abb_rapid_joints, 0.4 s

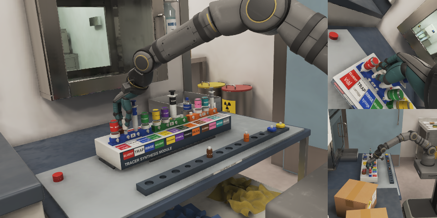R joints -10 46 9 67 -18 30 17, 655 165 904, 1 0 -100, 99 17 1, 6, tips 12 30 104, 20 48 105, 3 50 105. Torso joints 501. Base. Camera -69 567 1145, 77 -59 -25, -62 -78 -7
MoveAbsJ [-10.1,46.0,8.7,67.5,-17.8,30.1,16.9], vmax, fine, tool0;
g_MoveTo 6.3;
Set_thumb [11.8,30.2,104.1];
Set_index [20.1,48.1,104.6];
Set_middle [3.5,50.0,104.9];
Set_torso [501.2];
Set_base [0.0,0.0,0.0];

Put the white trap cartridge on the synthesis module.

MoveAbsJ [-10.3,47.4,8.2,68.1,-18.1,28.7,17.3], vmax, fine, tool0;
g_MoveTo 0.0;
Set_thumb [14.8,52.6,94.3];
Set_index [17.8,37.5,100.1];
Set_middle [4.1,37.7,99.2];
Set_torso [500.4];
Set_base [-0.1,0.2,0.0];
